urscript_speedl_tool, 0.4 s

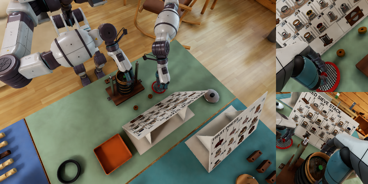R -39 761 505, 0 100 0, 54 0 -84, 92, tips 21 2 153, 34 115 154, 9 116 154. L 190 907 525, 0 100 0, -39 0 92, 7, tips 22 -42 153, 34 -72 155, 9 -68 154. Base. Camera 937, 4 89 46, 100 -5 0

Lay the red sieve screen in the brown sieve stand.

speedl(in_tool([0.000, 0.000, -0.002, 0.00, 0.00, 0.00]), a=5) # right
rq_move(53) # right
set_thumb([-0.002, -0.043, -0.002]) # right
set_index([0.002, 0.023, -0.002]) # right
set_middle([0.000, 0.019, 0.000]) # right
speedl(in_tool([0.000, 0.000, 0.000, 0.00, 0.00, 0.00]), a=5) # left
rq_move(255) # left
set_thumb([0.002, -0.011, -0.003]) # left
set_index([0.001, 0.004, 0.000]) # left
set_middle([-0.002, 0.004, -0.002]) # left
set_base([0.000, 0.000, 0.000])
